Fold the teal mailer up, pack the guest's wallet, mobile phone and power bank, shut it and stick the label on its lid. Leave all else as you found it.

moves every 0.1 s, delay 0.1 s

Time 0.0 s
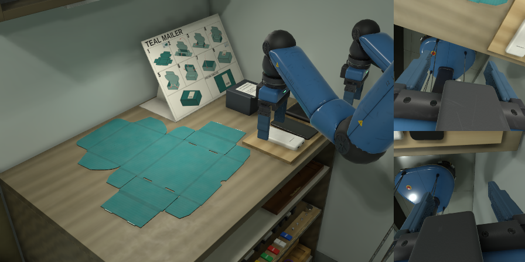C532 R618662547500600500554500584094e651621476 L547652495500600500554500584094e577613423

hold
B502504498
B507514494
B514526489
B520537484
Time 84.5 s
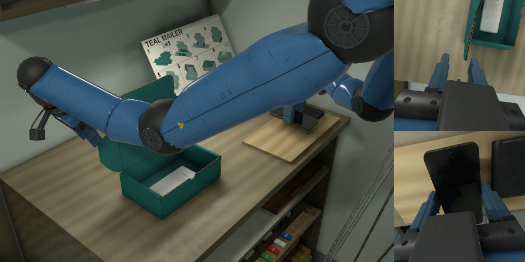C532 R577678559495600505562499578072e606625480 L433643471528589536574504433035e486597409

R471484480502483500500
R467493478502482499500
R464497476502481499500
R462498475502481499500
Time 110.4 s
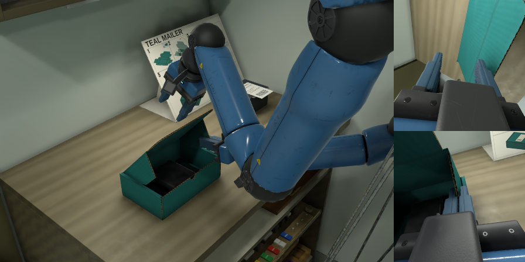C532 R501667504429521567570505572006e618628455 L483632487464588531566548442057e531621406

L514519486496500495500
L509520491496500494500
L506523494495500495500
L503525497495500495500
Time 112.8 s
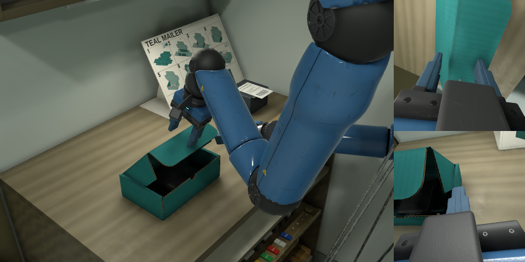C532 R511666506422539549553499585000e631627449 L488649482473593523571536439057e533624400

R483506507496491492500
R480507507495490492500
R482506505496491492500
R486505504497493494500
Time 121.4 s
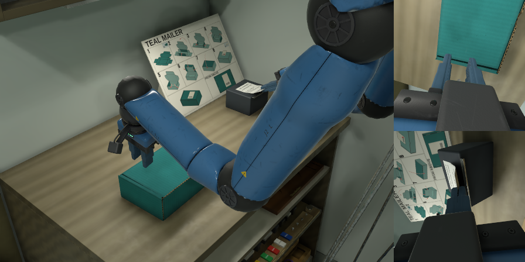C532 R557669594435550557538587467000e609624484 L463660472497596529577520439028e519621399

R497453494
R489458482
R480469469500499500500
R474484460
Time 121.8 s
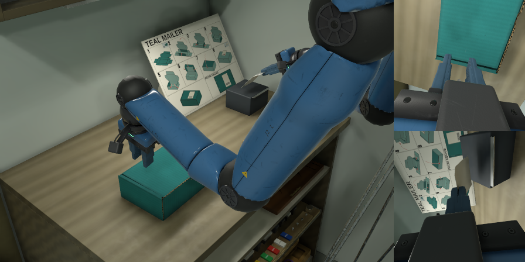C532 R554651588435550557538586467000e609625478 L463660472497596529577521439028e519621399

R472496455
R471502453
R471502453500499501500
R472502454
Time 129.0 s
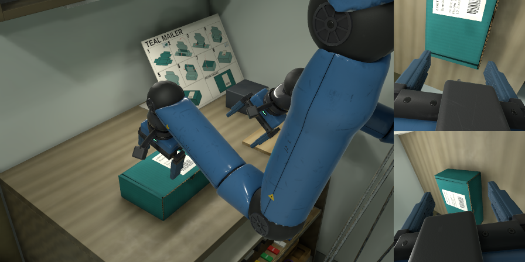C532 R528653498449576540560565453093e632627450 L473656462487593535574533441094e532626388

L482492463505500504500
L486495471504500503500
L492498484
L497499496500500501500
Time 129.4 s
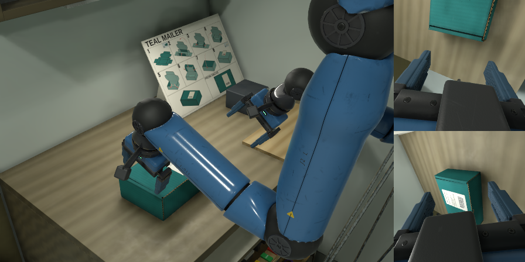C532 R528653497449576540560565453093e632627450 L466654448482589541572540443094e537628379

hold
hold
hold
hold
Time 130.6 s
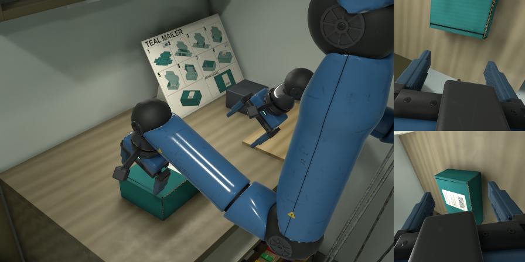C532 R528653498449576540560565453093e632627450 L466653448482589541572541443094e537628379

done
